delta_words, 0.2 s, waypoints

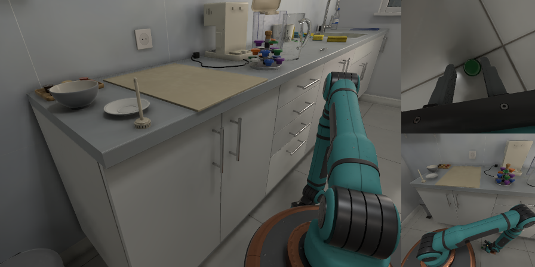R 448 1026 815, -47 83 -31, -55 0 84, 37. Camera 1085, -1 47 88, 100 3 0

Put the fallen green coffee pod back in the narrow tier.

R left 4 down 16
